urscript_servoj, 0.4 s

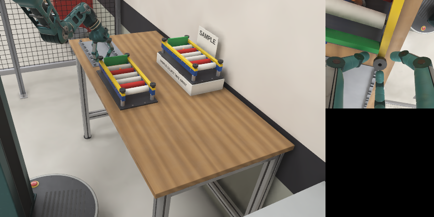R joints -70 28 70 -37 -83 -112, 307 431 91, 0 0 -100, -100 -3 0, 45, tips 0 -32 152, 28 16 152, -25 14 153. Torso joints 773. Base. Camera 346 -976 756, 18 80 -57, 98 -17 7
servoj([-1.2216, 0.4924, 1.2200, -0.6480, -1.4405, -1.9545])
rq_move(177)
set_thumb([0.000, -0.032, 0.152])
set_index([0.028, 0.016, 0.152])
set_middle([-0.025, 0.014, 0.153])
set_torso([0.773])
set_base([0.000, 0.000, 0.0000])

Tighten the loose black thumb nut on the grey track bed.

rq_move(166)
set_thumb([0.000, -0.034, 0.152])
set_index([0.029, 0.017, 0.152])
set_middle([-0.029, 0.017, 0.153])
set_base([0.000, 0.000, -0.0002])
